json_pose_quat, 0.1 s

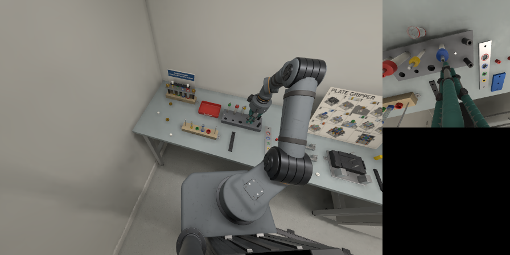R 525 -238 66, 0 0 -100, 17 -99 0, 13. Camera 9 166 825, 54 -2 -84, -5 -100 0
{"arm": {"position": [0.525, -0.238, 0.066], "rotation": [0.001, -0.996, -0.086, -0.001], "gripper": 0.013}}

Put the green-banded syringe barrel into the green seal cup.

{"arm": {"position": [0.524, -0.238, 0.081], "gripper": 0.008}}
